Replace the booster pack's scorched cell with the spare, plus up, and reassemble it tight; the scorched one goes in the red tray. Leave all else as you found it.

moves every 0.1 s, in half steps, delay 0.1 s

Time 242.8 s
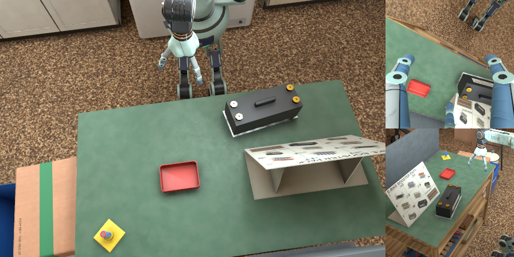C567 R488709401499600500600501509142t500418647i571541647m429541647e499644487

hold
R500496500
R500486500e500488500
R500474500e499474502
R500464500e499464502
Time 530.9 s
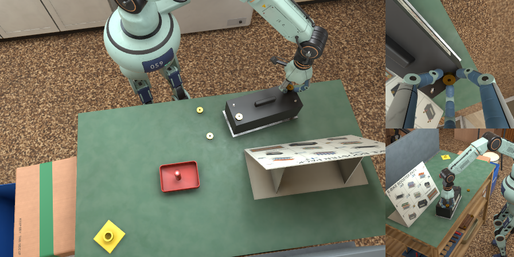C567 R585743397500600500575500566031t500477647i521511646m480512646e515642430

R500500500498382499500
R500500500498384499500
R500500500500384500500t500499500
R500500500500382500500t500505500i496498500m503498500
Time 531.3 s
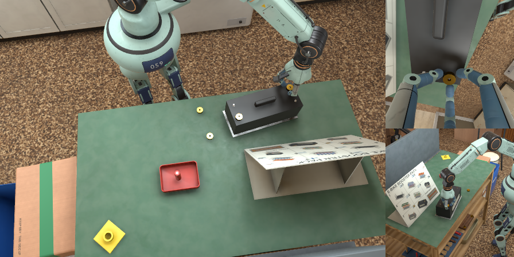C567 R585743397500600500484500599031t500476647i521511646m480512646e515642430

R500500500498384499500
R500500500498390499500t500505500i496498500m503498500
R500500500500432500500t500501500i496498500m504498500
Ri496498500m503498500
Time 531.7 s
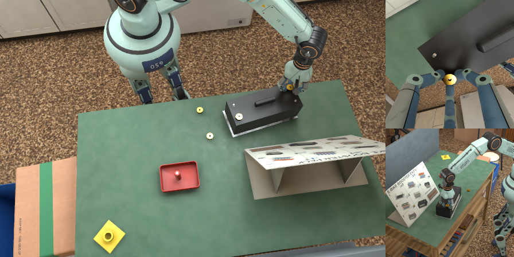C567 R585743397500600500424501565024t500480647i517510647m482510646e515641430

R500500500500496500500i500499500m504498501
Rt500506498i494496497m505497498
Rt500516493i482489490m517490490
R501502498500510500500t500524487i473484481m526485481
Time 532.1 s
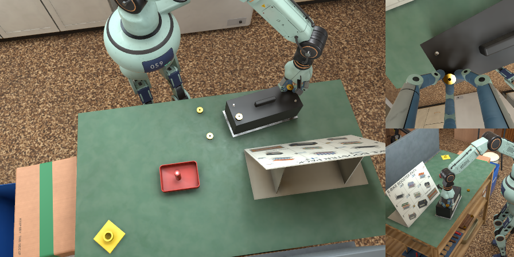C567 R585743397500600500421500561020t500482647i516509647m485509647e515641430

R500500500500550500500t500519490i478487485m520488486
R500500500500594500500t500517491
R500500500500614500500
R500500500502618501500i477488486m519488488
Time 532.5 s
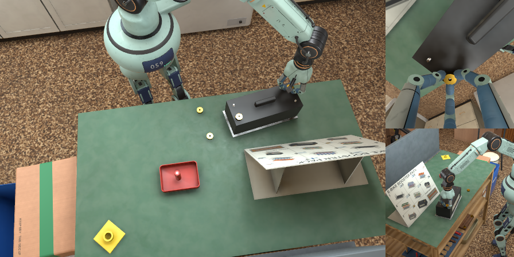C567 R585744397500600499459501591019t500483646i516508646m486509645e515642430

R499500502502618501500
R497500500500618500500t500520489i473487483m521486485
R499500502500618500500t500521488i472487482m522486484
R499500502502618501500t500523487i470485479m525484481
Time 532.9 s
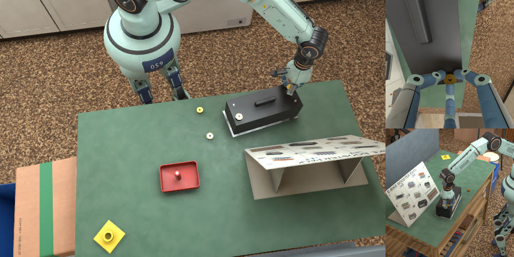C567 R585744396500600499545501589018t500483646i516508646m486509645e515642430

R498500503502618501500t500524486i468485478m526484480
R498500503500616500500
R499500504500600500500m526483480
R499500504500582500500
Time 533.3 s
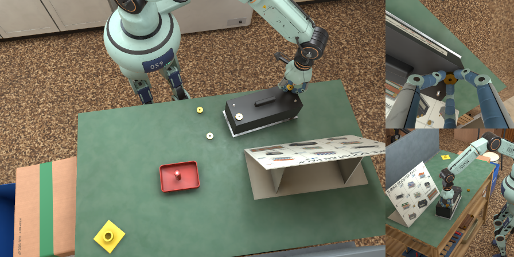C567 R585744396499600499597501524018t500483646i516508646m487509645e516642430

R501500506500574500500
R502500504500572500500
R502500504501574498500
R502500504501570498500
